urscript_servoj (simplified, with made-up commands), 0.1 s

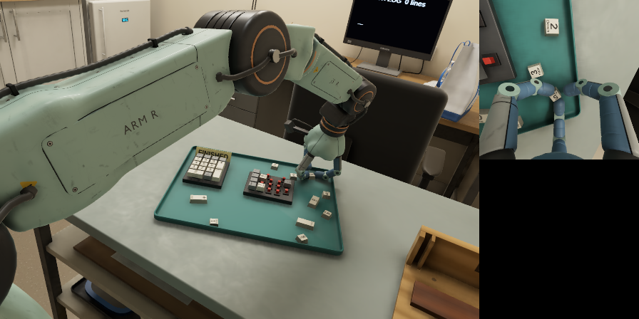R joints 105 71 46 27 61 -7, -174 -713 10, 18 -18 -97, -35 -93 10, 18, tips 0 -17 133, 14 8 133, -15 9 133. Torso joints 191. Base. Camera -318 62 468, 35 -79 -50, -88 -46 12
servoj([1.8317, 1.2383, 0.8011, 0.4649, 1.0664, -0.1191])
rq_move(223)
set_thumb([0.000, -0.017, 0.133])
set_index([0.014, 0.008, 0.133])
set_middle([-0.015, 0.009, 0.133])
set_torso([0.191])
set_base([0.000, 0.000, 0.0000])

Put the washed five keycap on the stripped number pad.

rq_move(224)
set_thumb([0.000, -0.018, 0.132])
set_index([0.013, 0.008, 0.132])
set_middle([-0.013, 0.007, 0.131])
set_base([0.000, 0.000, 0.0002])
